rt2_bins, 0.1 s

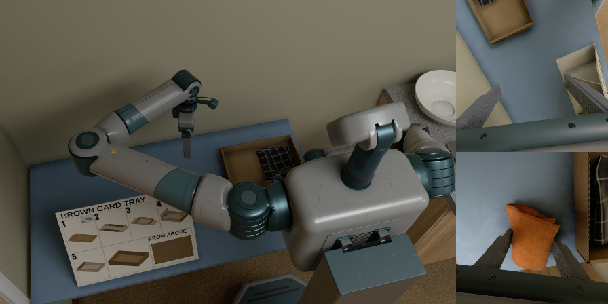R 368 -110 13, -1 0 -100, 96 -29 -1, 74. L 523 301 319, 0 0 -100, -97 26 0, 128. Base. Camera -386 438 1550, 55 -17 -82, -24 -97 4

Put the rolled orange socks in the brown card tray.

0 128 128 128 128 129 128 111 128 128 128 128 128 128 1 128 128 128
